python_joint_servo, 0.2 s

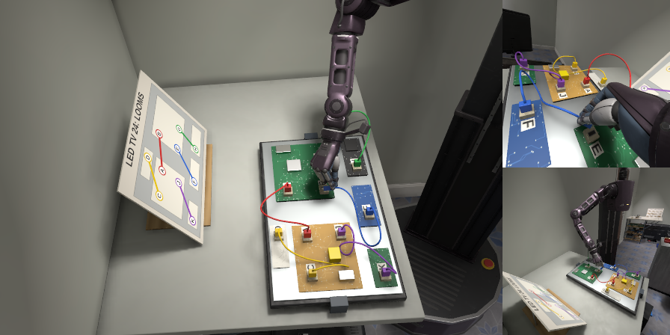R joints -8 62 -42 88 152 6 -60, 357 -316 101, 12 39 -91, 98 -21 4, 0, tips 12 35 106, 14 46 106, 6 38 53, -8 36 47, -18 35 43. Torso joints 924. Base. Camera 1019 -71 1040, -50 -38 -78, -55 83 -6
arm.servo_j([-0.134, 1.076, -0.731, 1.542, 2.652, 0.109, -1.043])
arm.gripper.move(0.000)
arm.move_thumb(0.012, 0.035, 0.106)
arm.move_index(0.014, 0.046, 0.106)
arm.move_middle(0.006, 0.038, 0.053)
arm.move_ring(-0.008, 0.036, 0.047)
arm.move_little(-0.018, 0.035, 0.043)
torso.move(0.924)
base.move(0.000, 0.000, 0.000)

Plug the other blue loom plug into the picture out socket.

arm.servo_j([-0.129, 1.076, -0.735, 1.543, 2.653, 0.109, -1.043])
arm.gripper.move(0.001)
arm.move_thumb(0.014, 0.058, 0.097)
arm.move_index(0.018, 0.024, 0.096)
arm.move_middle(0.006, 0.038, 0.052)
arm.move_ring(-0.009, 0.036, 0.047)
